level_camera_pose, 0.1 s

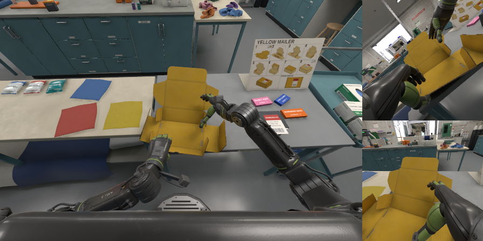R 87 490 402, -63 77 11, 13 -3 99, 96, tips 15 -36 106, 21 130 107, 4 130 108, -13 131 105, -30 123 86. L -56 536 239, 6 93 37, -11 38 -92, 37, tips 15 -21 124, 21 -73 126, 4 -73 125, -13 -74 122, -27 -75 109. Base. Head 0 54. Camera 1429, 0 81 59, 100 0 0
R522622351437577511513497599096t500500500i500500500m500500500r500500500l500500500 L486634310506593537489538408037t500500500i500500500m500500500r500500500l500500500 B500500500 E500500

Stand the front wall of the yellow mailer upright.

Rr500501500l499502497 L489637309506592539489539409034t500496499i500503499m500501500r500502500l500502500
